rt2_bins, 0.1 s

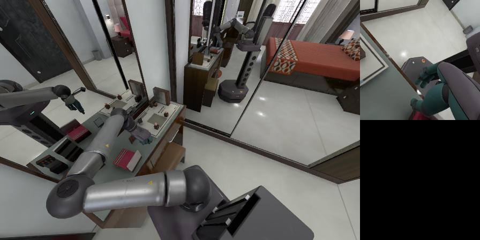R 466 36 123, 13 14 -98, -73 -66 -19, 30, tips 15 24 125, 24 69 125, 6 69 125, -10 40 66, -22 39 59. Base. Head -38 48. Camera 5 107 775, 53 -41 -75, -61 -79 0

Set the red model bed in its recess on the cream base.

0 119 143 130 129 123 123 175 128 128 128 128 128 128 128 128 128 128 128 128 128 128 128 128 128 128 128 128
